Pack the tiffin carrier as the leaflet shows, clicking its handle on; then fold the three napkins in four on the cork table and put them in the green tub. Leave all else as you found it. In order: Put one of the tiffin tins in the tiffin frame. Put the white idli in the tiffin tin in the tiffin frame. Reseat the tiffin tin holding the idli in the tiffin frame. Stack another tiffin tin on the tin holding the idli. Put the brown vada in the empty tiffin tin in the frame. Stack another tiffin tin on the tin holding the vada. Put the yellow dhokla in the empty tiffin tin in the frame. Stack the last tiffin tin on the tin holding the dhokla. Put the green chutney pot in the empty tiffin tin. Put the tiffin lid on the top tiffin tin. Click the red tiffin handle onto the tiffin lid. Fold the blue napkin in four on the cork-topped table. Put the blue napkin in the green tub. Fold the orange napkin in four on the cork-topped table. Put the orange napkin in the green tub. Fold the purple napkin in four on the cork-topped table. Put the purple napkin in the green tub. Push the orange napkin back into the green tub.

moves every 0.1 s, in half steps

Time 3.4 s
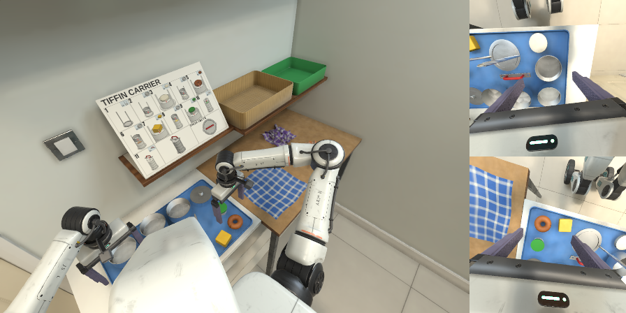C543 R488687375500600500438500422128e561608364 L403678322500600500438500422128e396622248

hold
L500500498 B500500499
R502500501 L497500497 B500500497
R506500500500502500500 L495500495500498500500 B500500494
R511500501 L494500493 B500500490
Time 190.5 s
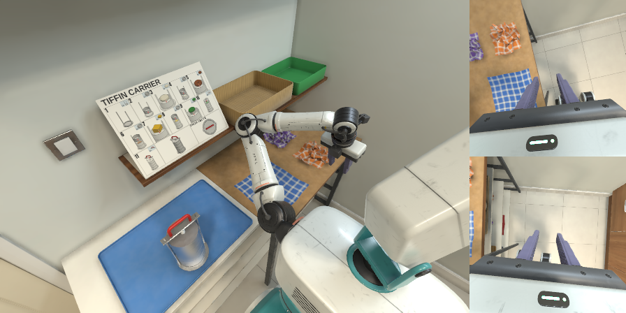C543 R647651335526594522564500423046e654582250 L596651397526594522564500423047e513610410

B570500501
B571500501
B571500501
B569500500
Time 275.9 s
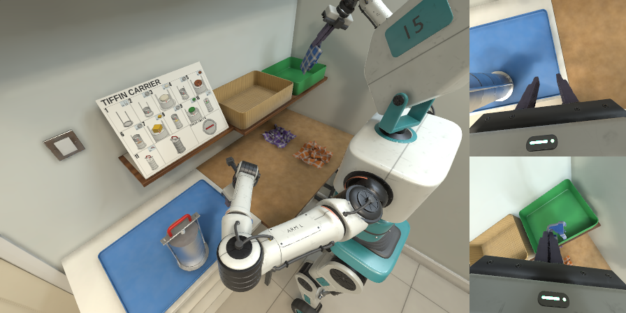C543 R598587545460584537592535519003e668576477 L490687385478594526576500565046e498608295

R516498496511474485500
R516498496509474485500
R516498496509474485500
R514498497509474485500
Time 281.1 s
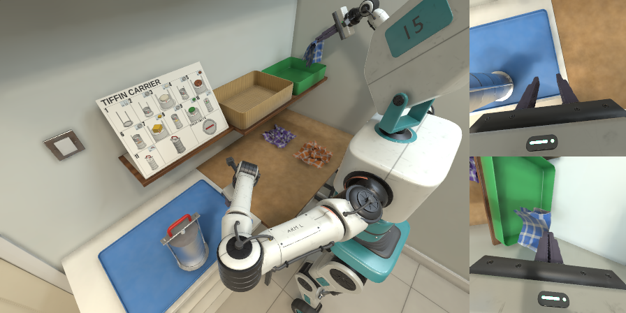C543 R609588569449561560460421547003e682589479 L490687385478594526576500565046e498608295

hold
hold
hold
hold
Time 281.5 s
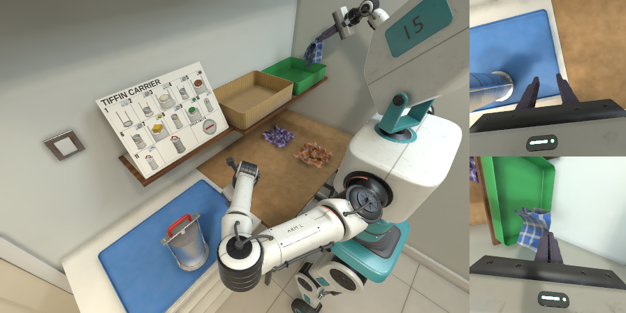C543 R609588569449561560460421547003e682589479 L490687385478594526576500565046e498608295

hold
hold
hold
hold
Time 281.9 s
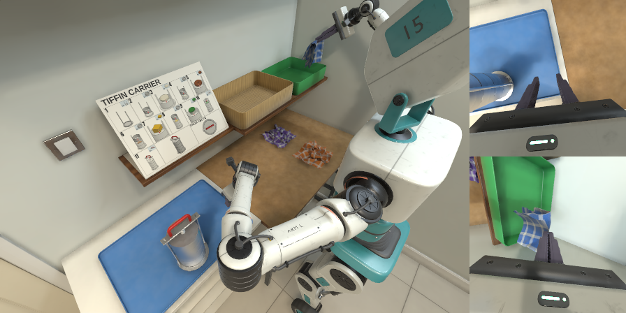C543 R609588569449561560460421547003e682589479 L490687385478594526576500565046e498608295

R493502506
R484502512502500501500
R474504521505500505500
R470504528508500506500
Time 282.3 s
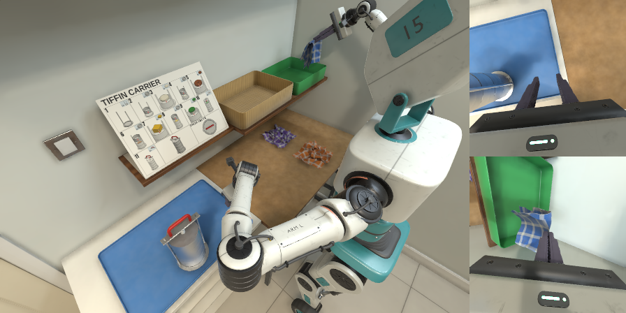C543 R605589571448560561461420545003e679589480 L490687385478594526576500565046e498608295

R467504531508498506500e483498504
R463504532508498506500
R463504532508500508500
R463506532508500506500
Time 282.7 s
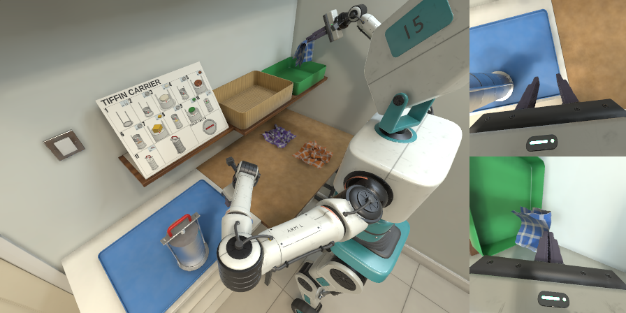C543 R597590578444553564465415540003e674589482 L490687385478594526576500565046e498608295

R465504533508500506500
R463504532508498508500
R465510532508498506500
R468516531508500506500
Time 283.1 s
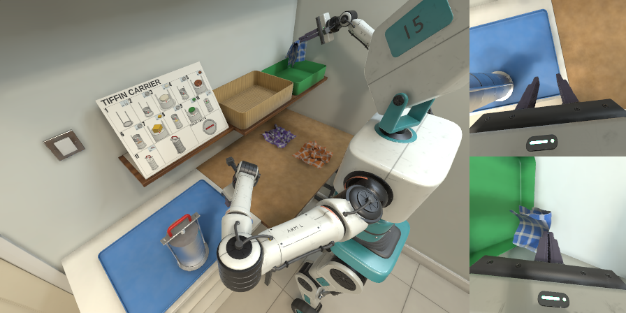C543 R590592586441547566469412535003e667590484 L490687385478594526576500565046e498608295

R468520531508500506500
R470522530507500504500
R470522530507500504500
R470522530506500507500
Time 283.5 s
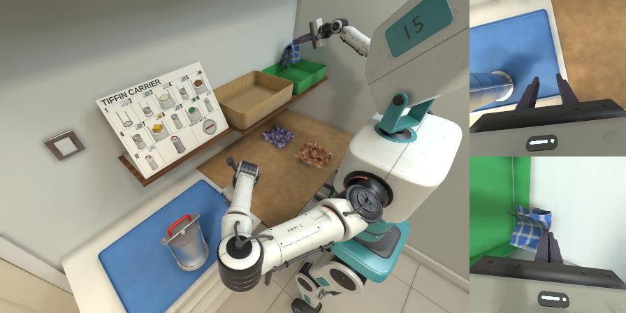C543 R583596593439541568472409530003e660594486 L490687385478594526576500565046e498608295

R474526527
R479530522502502501500
R490532511500502500500
R503534497495500495500
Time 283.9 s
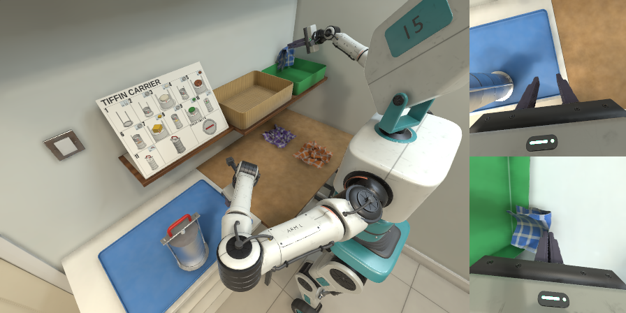C543 R578603597439539569474408529003e653597487 L490687385478594526576500565046e498608295

R517530485492500492500
R523524476489500488500
R525518475487500489500
R523516476487500489500
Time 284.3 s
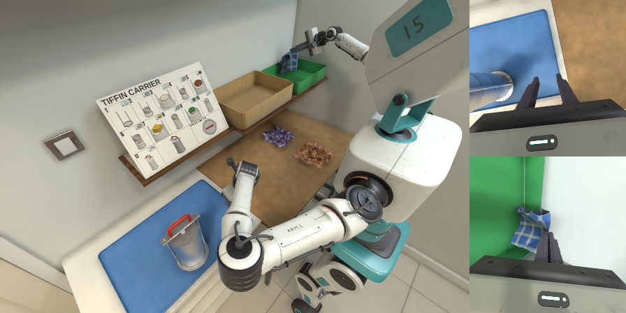C543 R583608593442549566468413537003e658596486 L490687385478594526576500565046e498608295

R521520478487498489500
R522524480487498489500
R520530481487498489500
R519536479486496487500
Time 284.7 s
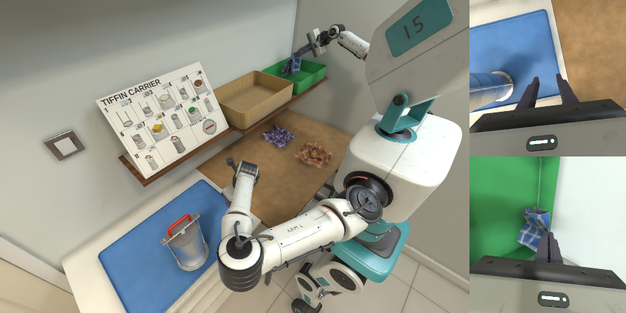C543 R587614588446560560460420544003e660595486 L490687385478594526576500565046e498608295

R519536479488496486500
R521536478489498488500
R521534478487500489500
R522534480487500489500
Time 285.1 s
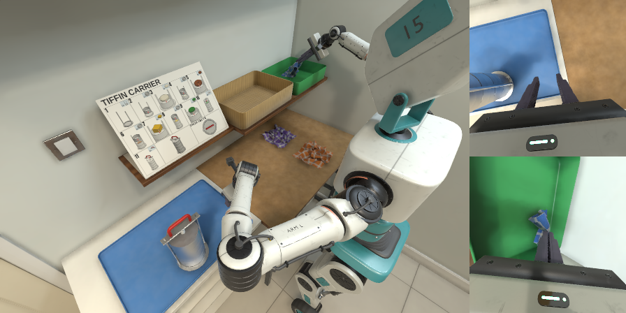C543 R592622583451570553453428551003e662596486 L490687385478594526576500565046e498608295

R517534479487498489500
R520534481487498489500
R518532481488498486500
R518530481488498486500
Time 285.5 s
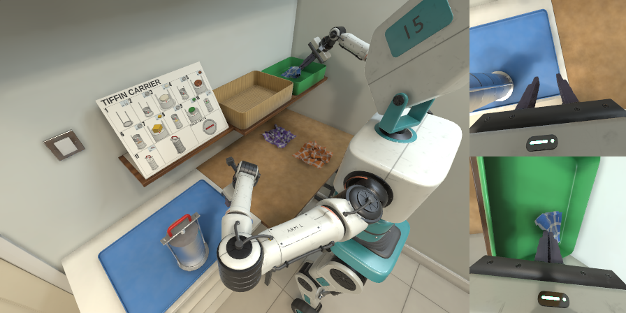C543 R596629579457578545446438556003e662596486 L490687385478594526576500565046e498608295

R518528481487498489500
R518528481487498489500
R516526484489500488500
R515522486491500490500
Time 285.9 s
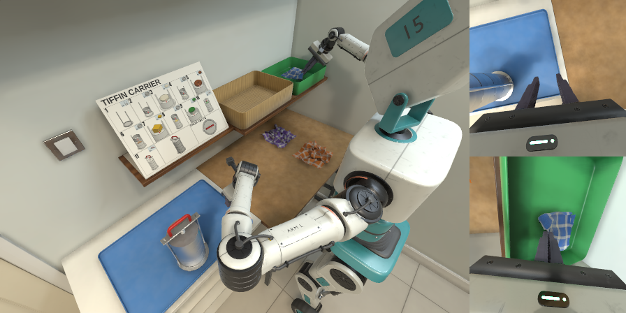C543 R600635575464585537440448561003e660596486 L490687385478594526576500565046e498608295

R510516489492498494500
R506510492495500495500
R503504495497500497500
R502500500
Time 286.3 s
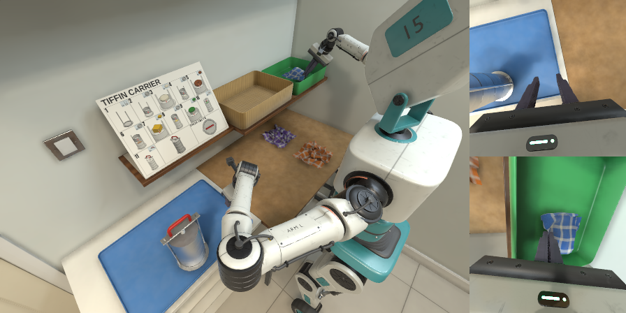C543 R602638573467588533438453563003e658596486 L490687385478594526576500565046e498608295

hold
hold
R501502498
R503502495498502499500
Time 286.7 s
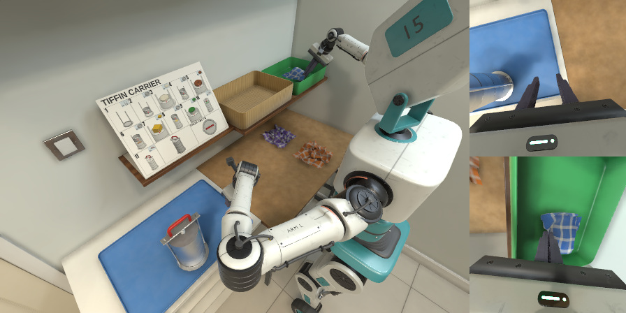C543 R602638573467588533438453563003e659596486 L490687385478594526576500565046e498608295

R508504492495502495500
R509506487494502493500
R509506487494504493500
R510504489495504495500
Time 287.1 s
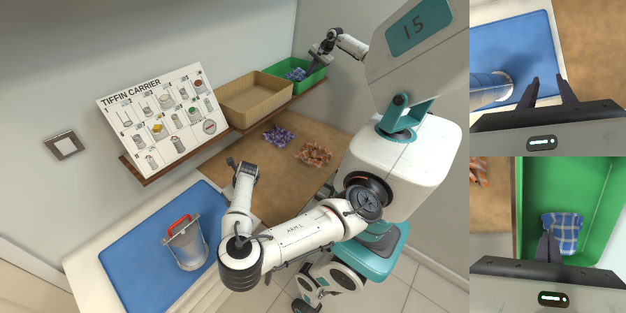C543 R604639571471591531438458566003e658596486 L490687385478594526576500565046e498608295

R506504492497502497500
R505504495497500497500
hold
hold
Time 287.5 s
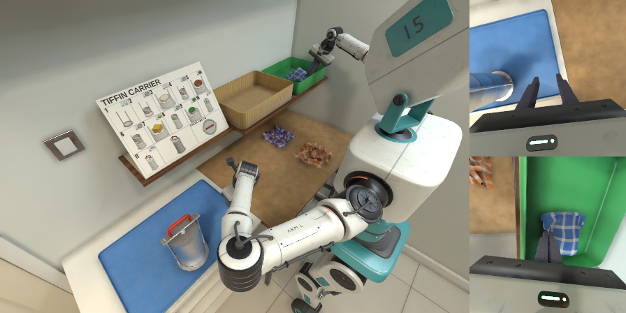C543 R605639570473592529438461567003e658596486 L490687385478594526576500565046e498608295

hold
R498502500500500500517
R495500503500500500525
R493498506
R492496508
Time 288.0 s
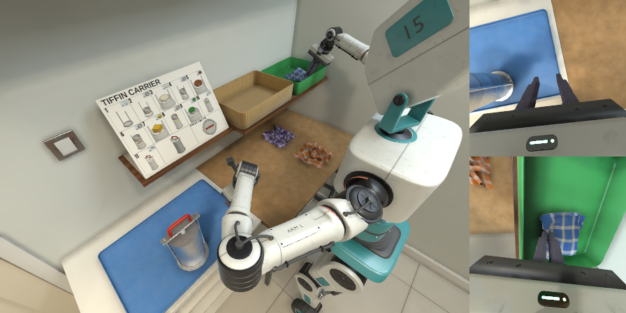C543 R604639570473592529437461567017e656595486 L490687385478594526576500565046e498608295

R494494508
R497492505
R502484500
R507472494
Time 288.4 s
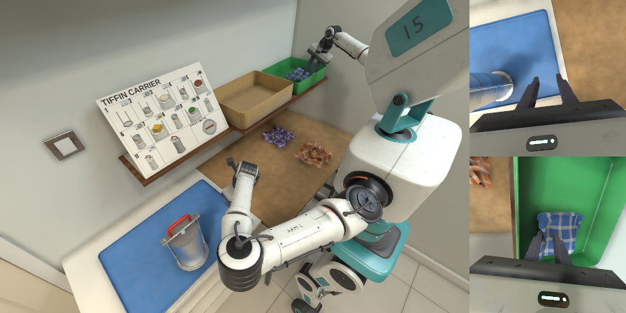C543 R603637571473592529437461567028e652594486 L490687385478594526576500565046e498608295

R512462489
R515454486
R516440482
R519430479
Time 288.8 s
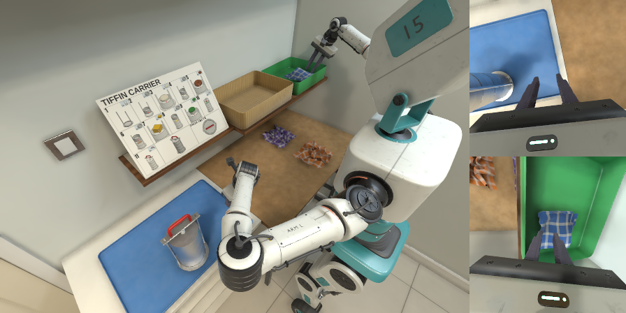C543 R606627568473592529438461567028e655590485 L490687385478594526576500565046e498608295

R521432478
R518444481
R510470489
R503492497
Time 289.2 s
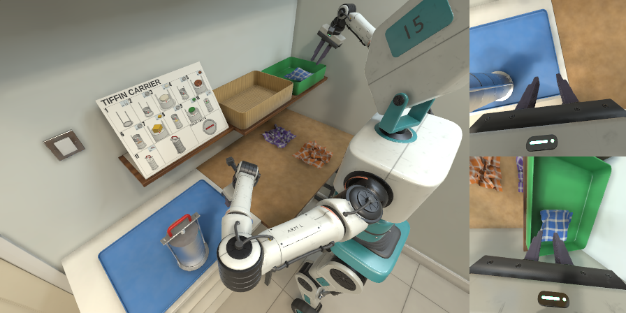C543 R610615564473592529438461567028e656585483 L490687385478594526576500565046e498608295

hold
hold
R502500491498502499500e511494495 L508502508500504500500
R507502478498502499503e533492498 L517504518502508500500
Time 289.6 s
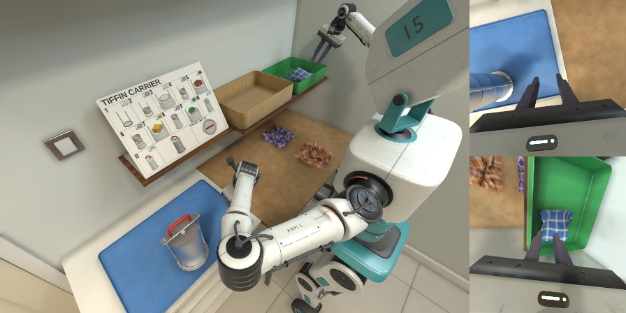C543 R610615563474592528438461568028e657584482 L490687386478594527576500564046e498607295

R514504464497500497500 L526506529502512501500
R519506452495500495505 L534506539505516503500
R521508437493502496500 L547508554505520503500
R526510423492502494503 L555512563504524501497
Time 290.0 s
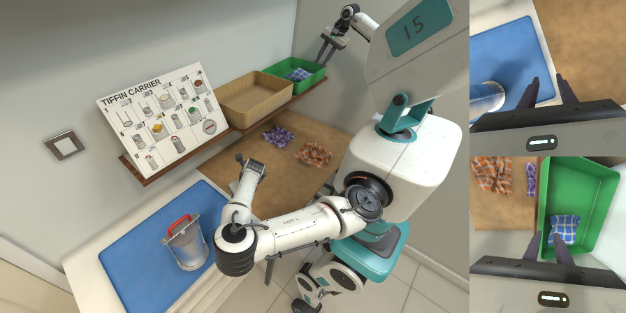C543 R614616553477594526437465570033e670585481 L498689395480593532584499555046e495607303

R529510417492502494500 L561512569506526500500e482492568
R528512415490502492500 L561512569509528502500e486492567
R524522422490502492500 L563514569509530502500
R518534434490502492500 L563514569507528502500
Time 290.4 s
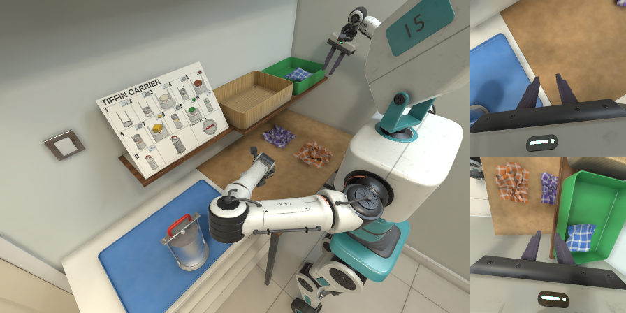C543 R619619535483596521437473573036e683589479 L512692410486591540593498536043e492606319

R512550448490502494500 L563512571507528502500
R504566460490502494503 L563512571507528502496e500506574
R499580469490502494500 L563512571507528502500e504506575
R494584475493502496500 L563512571509528502500e507512570
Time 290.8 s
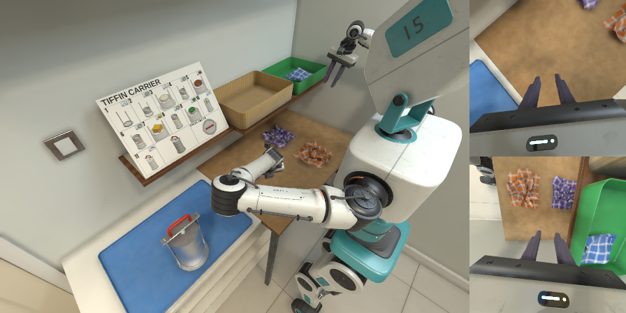C543 R621633525488598516437480575037e688595478 L526695426494589546599499515039e492608336

R494586477493500496500 L563514569508528500500e511514567
R494586477493500496500 L561514569506530500500e515512568
R495586479493502496500 L559516572506530499500e519516567
R495588479493502496500 L559518572507528496500e523514566
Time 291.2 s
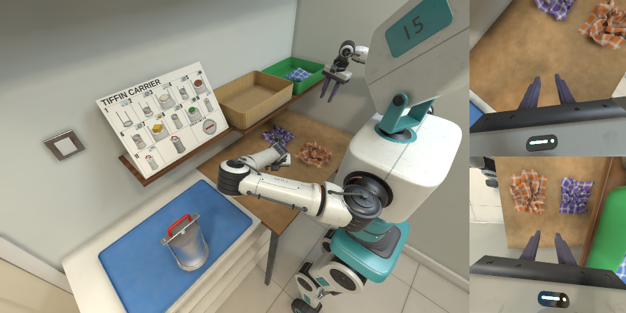C543 R619653520492599511437486577039e690601479 L540698442505586550600499492039e495611352

R493586479493502496500 L559520570507528496500
R493586481495502495500 L557520570508530498500
R492586485495500495500 L557520572507530496500
R490586492495500497500 L555518573507528496500
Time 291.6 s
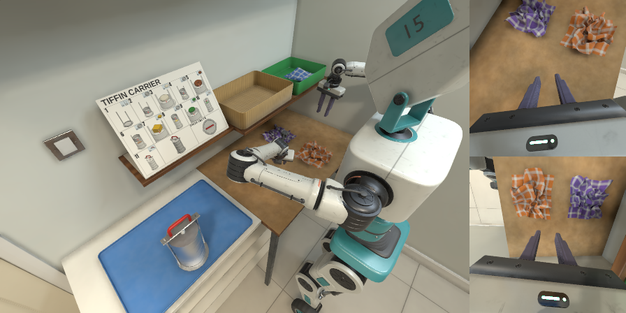C543 R618672516496600506438493578039e689604480 L553703458519583552595498470039e502615367

R487586497495502497500 L557518570507528496500e542522562
R484586502495502497500 L557518570507530496500
R483586506498502499500 L555518571507530496500
R484586508498502499500e464510513 L555520571507528496500
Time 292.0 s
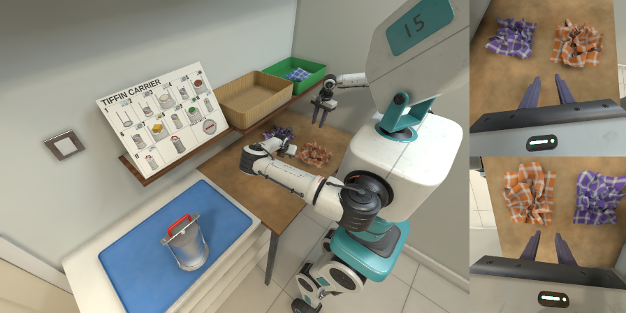C543 R614692516498600503439497579039e682607483 L566707474533580550586497449039e512623379

R485580508498502499500 L554518567508528498500
R485572508498502499500 L548516560506526499500
R489562505498502499500 L539514550506520499500
R491548504498502499500 L531512540506516499500
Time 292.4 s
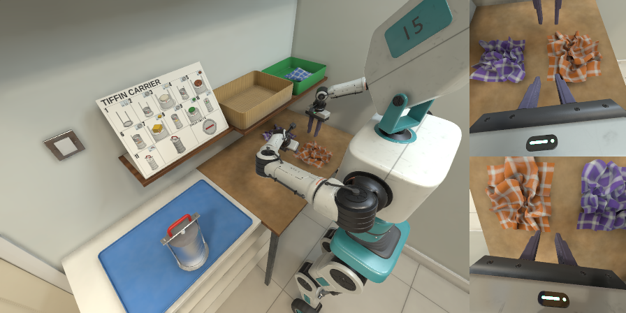C543 R612708518500600500440500580039e673611487 L577711487544577546575497434039e526636388

R492532502 L521508528504512501500
R496520501 L513506517502508501500
R498508500 L506502507
hold
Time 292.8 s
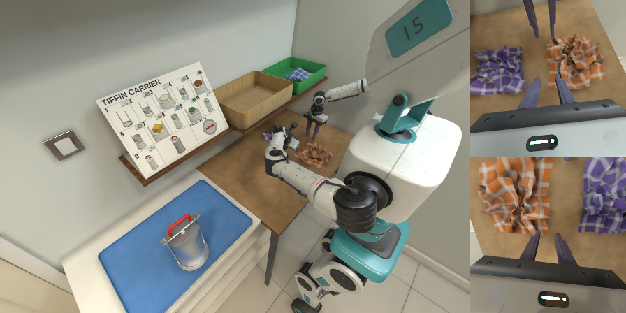C543 R611714518501600499440501580039e670613487 L581712491547577544570498429039e533639391

hold
R500500500
hold
R500504500 L500504502
R500510500 L500510502
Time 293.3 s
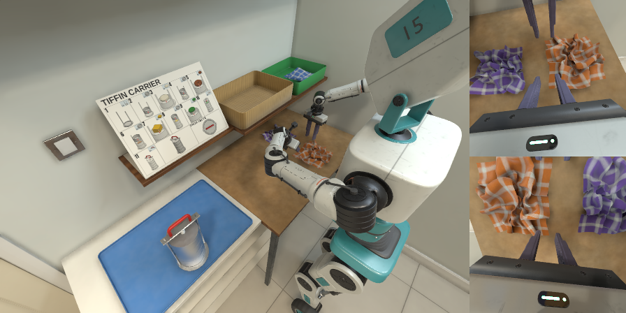C543 R610714518500600500440501580039e670613487 L580712491546577544570499429039e533639391

R500516502 L502514500
R500520502 L502518500
R500522502 L502522501
R500524502 L504524501
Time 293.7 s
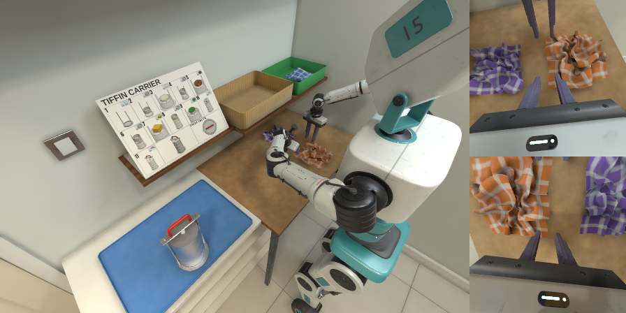C543 R611718518501600499440501580039e668615488 L581716492547577544570498429039e535642391

R502522500 L506522499
R505520497 L507518496
R507516494 L507516494
R508512492 L507512494
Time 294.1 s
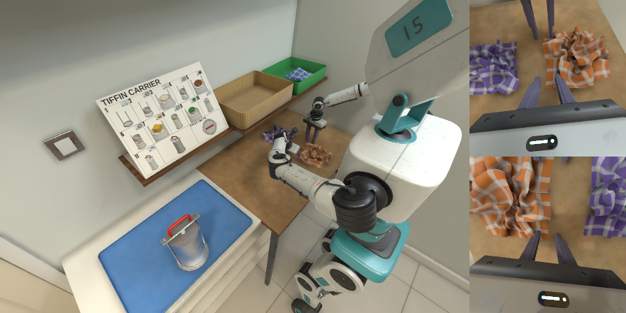C543 R611723518500600500440501580039e668616488 L583720491547577544570498429039e537644391

R506508492 L505510495
R503508497 L501508498
hold
hold
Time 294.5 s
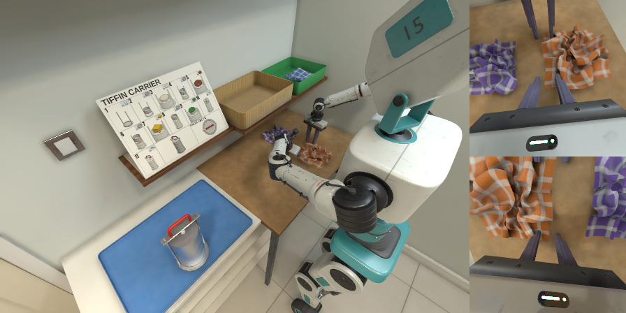C543 R612723517500600500440500580038e668617488 L583721490547576545570499429038e537645391

R504508499500500500494 L501506498498500500494
R503508497
R505508495 L505506495
R507508494 L506506492
R508508492 L506506492
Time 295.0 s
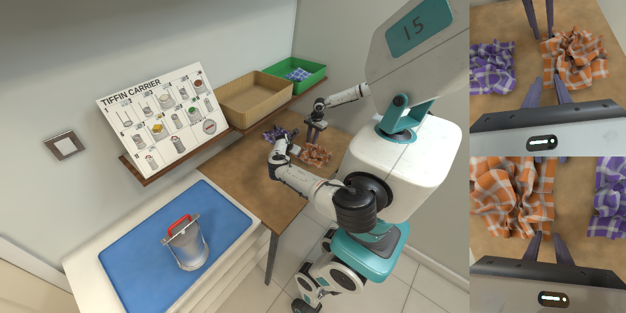C543 R612723517500600500440500580032e669616487 L584721490547576545571498429032e536645391

R508508492498500500494 L505506495500500500494
R510508491 L506506492
R507508494500500500494 L506506492498502500494
R508508492 L508506492
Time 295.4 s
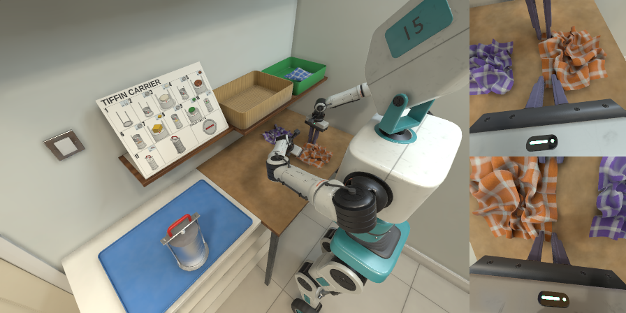C543 R613723515500600500440500580020e671616487 L585721489547576545570498429020e535645390

R508508492500500500494 L506506492498500500494
R510508489 L508506492
R508508492498500499495 L506506492499500502495
L506506492498502500500
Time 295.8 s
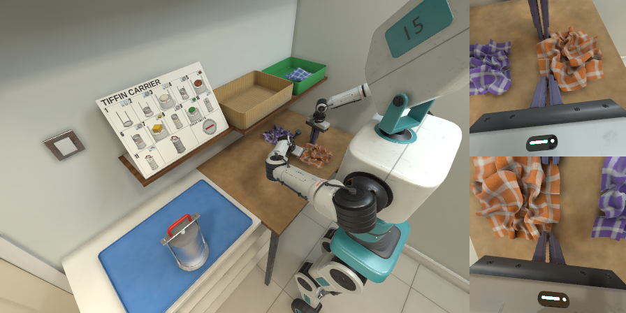C543 R614723514500600500440500580008e672616487 L586721487546576545571498429007e534644390

R505508497500500500497 L501506498500502500497
hold
R504508499498500499497 L501506498498500500497
hold
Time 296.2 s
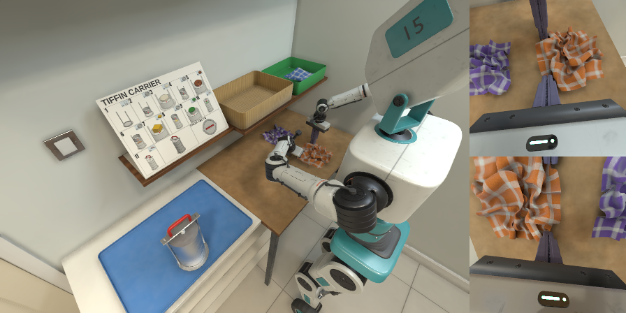C543 R614723514500600500440500580001e672616487 L586721487547576545570499429002e533644390

hold
R503500497500500500504 L499498494498500500504
R503490495500498500500 L496490491
R501474496500494500500 L491474488
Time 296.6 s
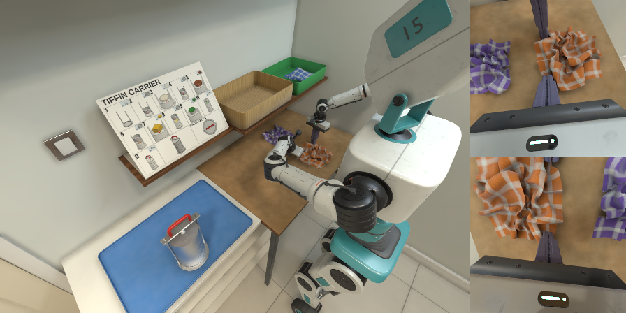C543 R615722513500600499439501580002e673616487 L586720486547577544571498429002e532643389

R497460495500492500500 L487462481500502502500
R496448491500490500500 L484452475
R495440489500488500500 L481444472500500500500
R493436489500488500500 L478438470502500500500
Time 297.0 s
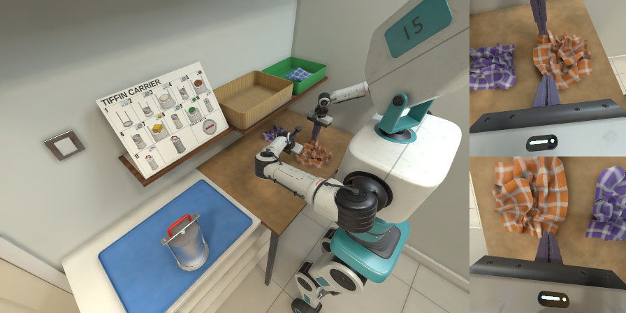C543 R614711511500600500433500575002e677612485 L582710481546577545570499429002e522635386

R488436486500490500500 L476436469
R485436483500494500500 L473438467
R483438482 L471440468e462450470
R480438478 L471440466e466454471
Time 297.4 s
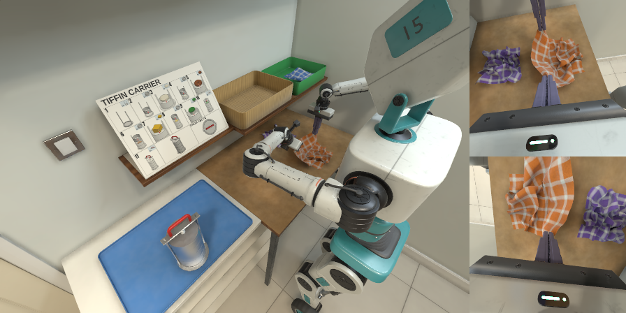C543 R611697508499600500430499571002e680608484 L576696474546576546570500429002e512624379

R476440477 L469442467
R476440477 L467442467
R476440477 L467442467
R475444473 L467444467
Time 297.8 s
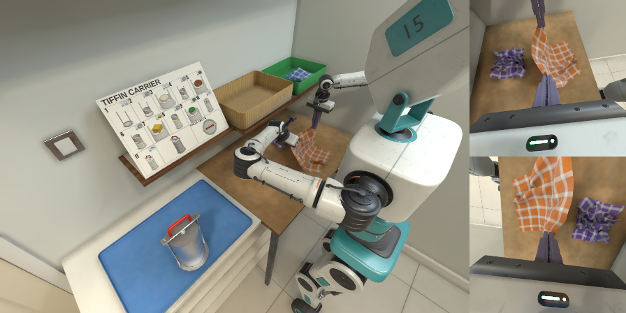C543 R606683503499600500430500571002e678604484 L569683466546576546570500429002e504616370

R472446472 L467444465
R468450471e476474502 L462448464
R463454468e467470502 L460452463
R460460465 L457458461
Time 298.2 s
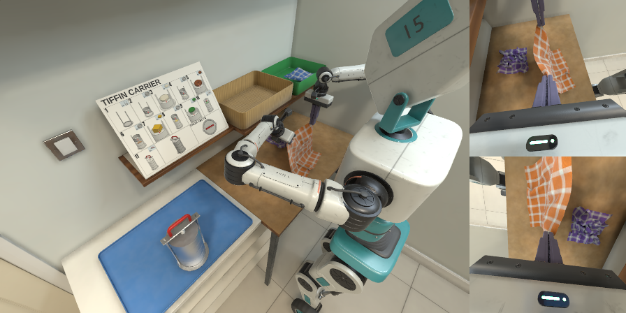C543 R599672496500600500430500571002e673598485 L560671458546576545570500429002e498611360

R457464461 L455460460
R455466462500500500500 L452464456
R455466462 L450464457
R455466460 L450466457
